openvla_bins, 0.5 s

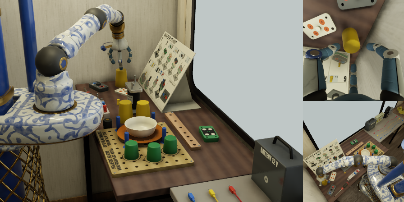R -157 -196 2230, 5 83 56, -6 -56 83, 74, tips 0 -45 147, 39 22 147, -39 23 147. Base. Camera 799, 0 -92 -38

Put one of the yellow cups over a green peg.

128 136 131 128 128 128 134 128 128 128 128 128 128 128 128 128 128 128 128
